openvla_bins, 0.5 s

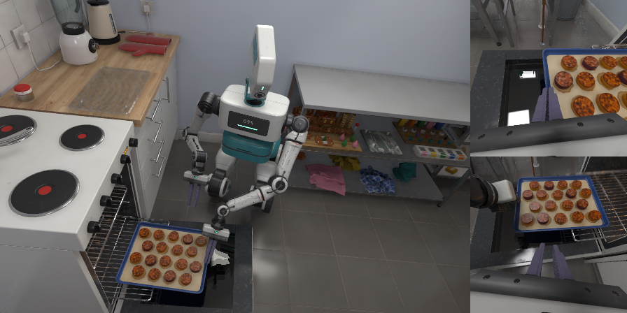R -229 252 1555, -19 97 15, -96 -22 19, 21. L -136 505 1421, -29 96 2, -95 -28 -13, 3. Base. Camera 1669, 10 -74 -67

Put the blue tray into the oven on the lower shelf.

125 120 135 140 124 133 42 128 128 128 128 128 128 1 128 128 128
